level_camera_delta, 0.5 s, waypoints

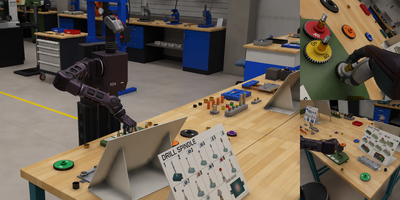R -89 765 1885, -1 100 0, 96 1 -29, 36, tips 12 15 105, 20 64 106, 5 64 106, -8 34 51, -18 33 46. Base. Camera 1671, 0 29 96, 100 -2 0

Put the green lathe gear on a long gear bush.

R496443497500502500505t500497500i500503500m500502500r500500504l500500504 B500500500
